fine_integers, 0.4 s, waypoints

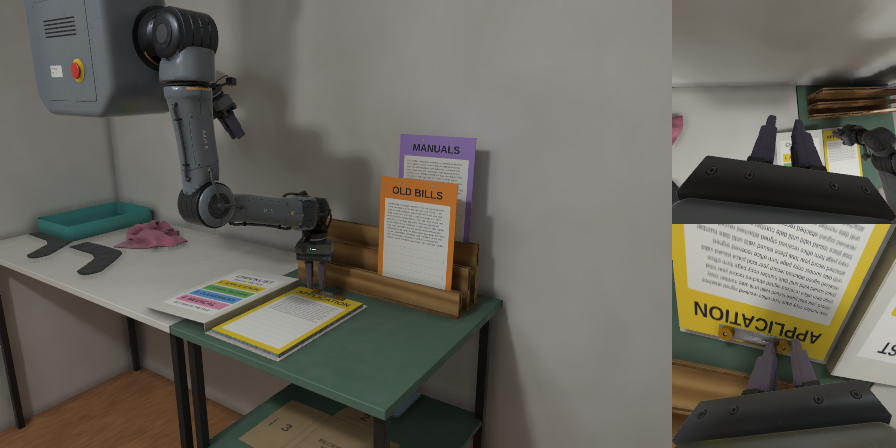R 392 -268 40, 1 0 -100, -47 89 0, 23. L 451 87 426, 46 -18 -87, -20 -98 10, 24. Base. Camera -675 -1194 595, 75 60 -26, 62 -78 -1
39245,-26848,4035,-7507,30420,3,2289,45104,8688,42645,28913,-2521,7411,2369,0,0,0

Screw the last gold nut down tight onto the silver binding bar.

39276,-26855,3351,-20551,23666,-11,2289,45105,8683,42646,28917,-2522,7407,2369,0,-19,-2
